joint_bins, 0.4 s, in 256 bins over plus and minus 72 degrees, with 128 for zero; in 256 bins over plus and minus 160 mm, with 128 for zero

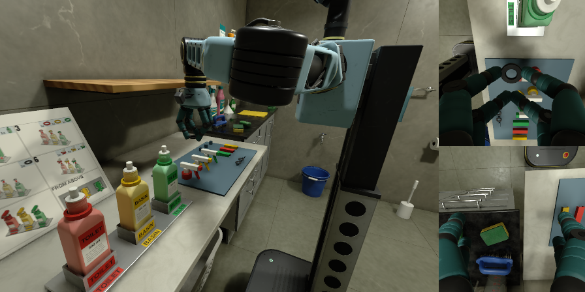R joints 154 90 -138 127 -80 103 129, 348 -347 255, 0 0 -100, 0 100 0, 112, tips 19 -66 131, 19 66 131, -19 66 131, -19 -66 131. L joints 73 81 -65 127 -87 97 47, 371 307 207, 0 -1 -100, 100 3 0, 21, tips 19 18 130, 19 -19 131, -19 -7 130, -19 5 130. Torso joints 768. Base. Camera 70 795 376, 39 -86 -34, -90 -43 4

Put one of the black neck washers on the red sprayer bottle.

128 128 128 128 128 128 128 255 128 128 128 128 128 128 128 128 128 128 128 128 125 141 130 106 128 126 94 14 128 128 128 128 128 128 128 128 128 128 128 128 128 128 128 128
